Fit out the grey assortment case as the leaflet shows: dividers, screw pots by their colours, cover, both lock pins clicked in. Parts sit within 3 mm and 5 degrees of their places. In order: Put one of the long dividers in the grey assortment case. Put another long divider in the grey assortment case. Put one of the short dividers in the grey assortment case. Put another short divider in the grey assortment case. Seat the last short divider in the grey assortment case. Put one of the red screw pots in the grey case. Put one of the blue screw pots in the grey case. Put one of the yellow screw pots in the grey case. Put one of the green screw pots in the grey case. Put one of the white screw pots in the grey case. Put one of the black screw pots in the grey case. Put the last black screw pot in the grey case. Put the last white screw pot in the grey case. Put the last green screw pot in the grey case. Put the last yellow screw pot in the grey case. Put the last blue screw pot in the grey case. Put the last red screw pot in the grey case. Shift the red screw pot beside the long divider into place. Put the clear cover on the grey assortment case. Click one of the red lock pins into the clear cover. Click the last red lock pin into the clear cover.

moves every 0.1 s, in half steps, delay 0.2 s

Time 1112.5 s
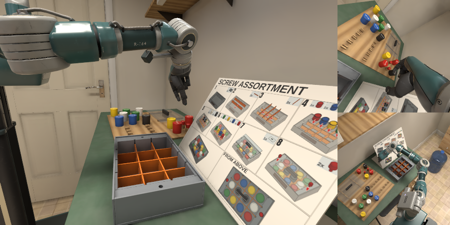C514 R514523402531595509477499597034t515513624i515580625m506544574r490540566l479539559e439489336

R525498611501500493500
R525500611501500493500
R525498611501500493500e539500581
R523500612501500493500e533496582
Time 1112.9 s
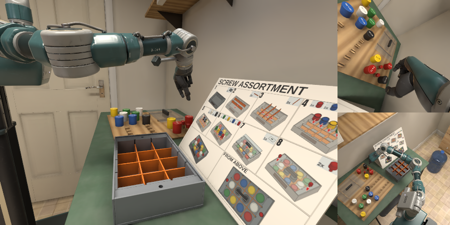C514 R519523426535593509476499597034t515513624i515580625m506544574r490540566l479539559e448491352

R524506609500500491500
R519528596501500493500
R514554576502500495500
R505584540
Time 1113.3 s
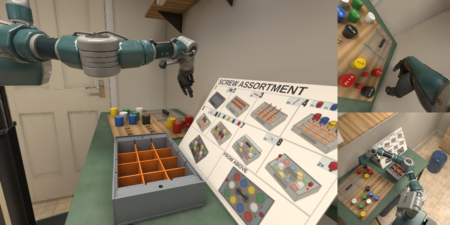C514 R525524448539592510476500597034t515513624i515580625m506544574r490540566l479539559e454491369

R500600513501500497500
R497592499
R496572500
R494538501
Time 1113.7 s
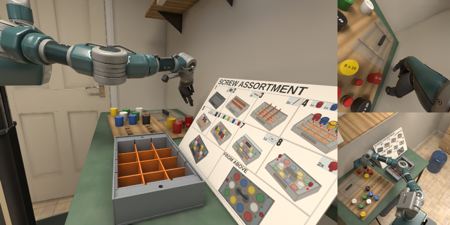C514 R527542456540591510477500597034t515513624i515580625m506544574r490540566l479539559e454500374

hold
hold
R497498499
R498500501
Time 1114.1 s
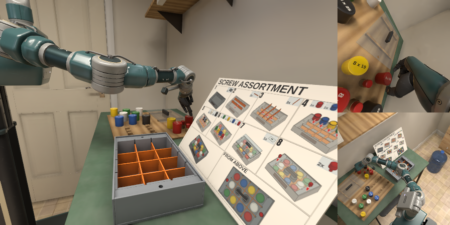C514 R526549456541591510477500597034t515513624i515580625m506544574r490540566l479539559e453502374

R496510500e501500502
R493520499e500502500
R495524498e497510504
R496524500e497514508
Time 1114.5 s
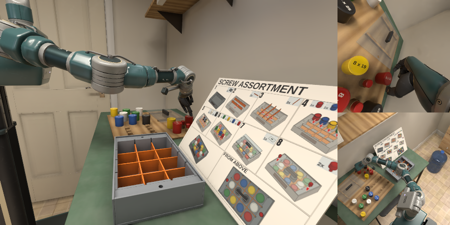C514 R526550456541591510477500597034t515513624i515580625m506544574r490540566l479539559e453503374

R495516503
hold
hold
hold
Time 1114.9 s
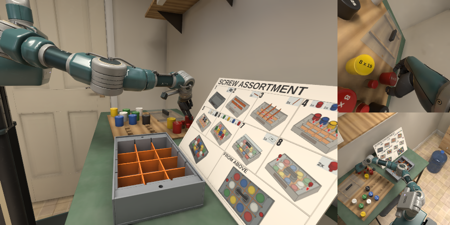C514 R526554456541591510477500597034t515513624i515580625m506544574r490540566l479539559e453504375

R497498499
hold
R497500499
hold
hold
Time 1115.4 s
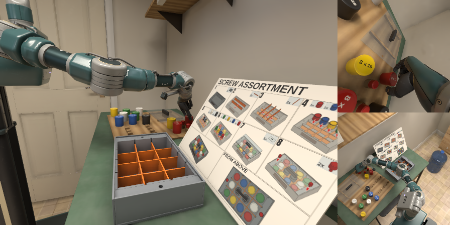C514 R526554456541591510477500597034t515513624i515580625m506544574r490540566l479539559e453504374

hold
Rt500504500i500495500
hold
Rt500504500i500495500
Rt500504500i500495500
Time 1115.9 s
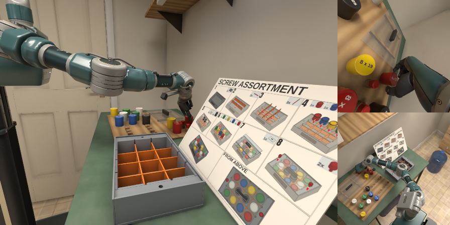C514 R526555455541591510477500597030t515516625i515577625m506544574r490540566l479539559e453504374

Rt500504500
Rt500504500i500495500
Rt500501500i499500500
Rt500506499i500493499r500500499
Rt501513497i501487497m500500497r500500497l500500498
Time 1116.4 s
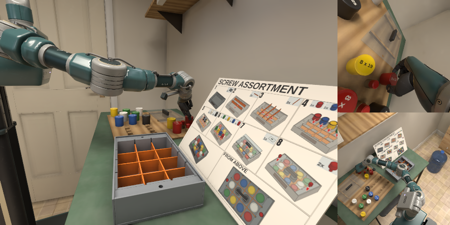C514 R526555455541591510477500597025t515519625i515573626m506544574r490540566l479539559e453504374

Rt501518496i502482496l501500497
R496484500i502482496m500500497r500500497
R496460500t501518496i502481495m500500497r500500497l501501497
R494432492500498500500t501519496i502481495m500500497
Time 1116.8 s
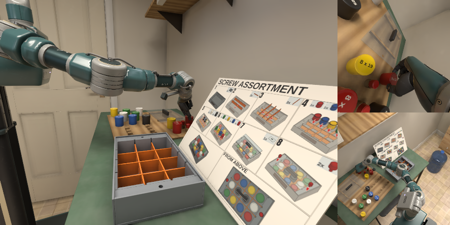C514 R526555455541591510477500597022t515521624i515572625m506544571r490540564l479539557e453504374

R489416479500494500500m501500497r500500497l500500498
R480424452500486500500t501520495i503480495m501500497r500500497l500500498
R467452422500478500500m500500497l500500498
R461478401501472502500m500500497r500501497l500501498e477492424
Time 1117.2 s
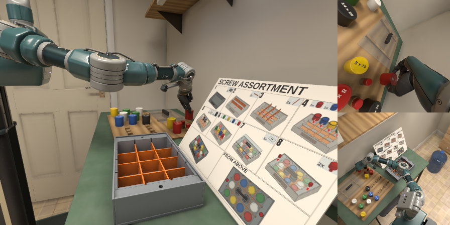C514 R525541452541591511474500596022t515521624i515572625m506544568r490540560l479540554e453499368

R457492394501470502500m500500497l500501498e473494424
R458496396501470502500
R458500396501470502500
R458500396499470503500m500501499r500501499l500501499
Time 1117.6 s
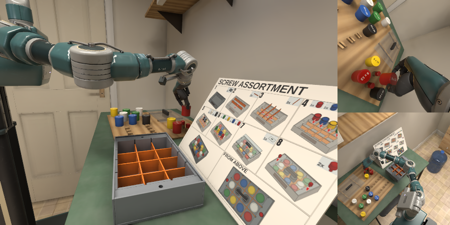C514 R518536432538590519456499590022t515521624i516572625m507544564r490541557l478541552e447497352

R458500396498470501500
R458500396500470500500
R458500396501470502500r499502499
R459500393499470503500
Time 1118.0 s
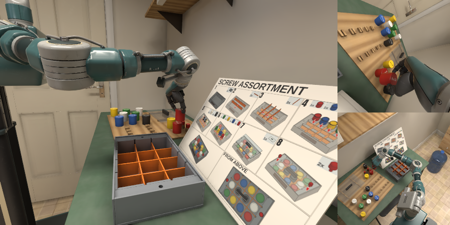C514 R510537411534590526438500579022t515521624i516572625m507545563r490542556l478542551e440496340

R460500395499470503500
R460500395501470502500e475484468
R460502395501470502500e477484472
R464506406498472501500e480490479
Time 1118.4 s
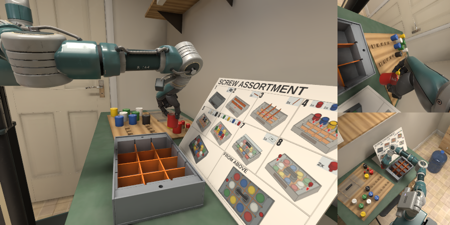C514 R502537390527590533423500564022t515521624i516572625m507545563r489543556l478542550e433494331

R471514430498478501500e486494487
R481514458498486501500
R490508480
hold
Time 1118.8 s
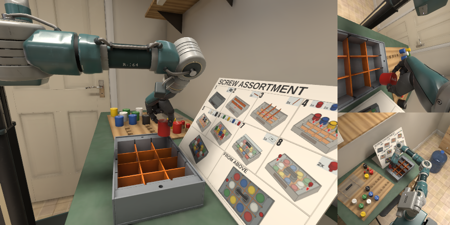C514 R496539373521590537413500550022t515521624i516572625m507545563r489543556l478542550e430491327

hold
R496498502500500500500
R495502507502500499500
R491512513506500499500
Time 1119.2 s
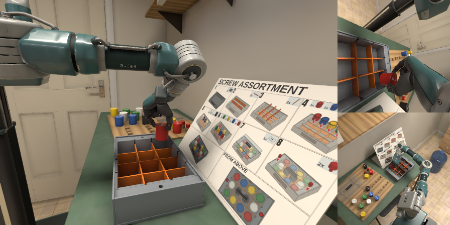C514 R495540371520591537413500549022t515521624i516572625m507545563r489543556l478542550e430491327

R491528513508500498500
R493544508
R496554505
R496552502
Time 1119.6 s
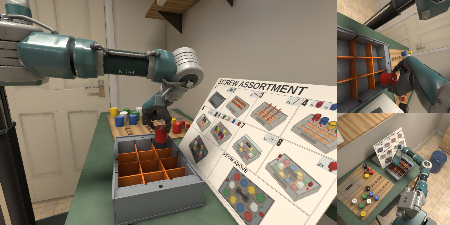C514 R494545373521589541413499549022t515521624i516572625m507545563r489543556l478542550e429493327

R496542502
R496528500
R496516500
hold
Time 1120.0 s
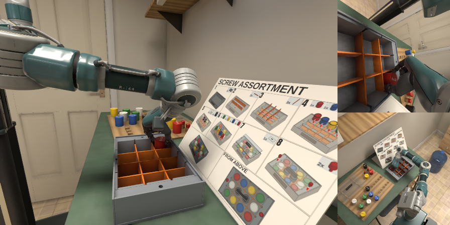C514 R494555374521589541413498549022t515521624i516572625m507545563r489543556l478542550e430496328

hold
hold
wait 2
R497498504
hold
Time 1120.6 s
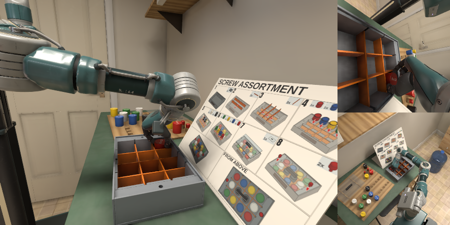C514 R494556373521589540413499549022t515521624i516572625m507545563r489543556l478542550e430497328

hold
hold
R496500502t501510498i501490498
Rt499500500i500499500
Rt500499500i500501500
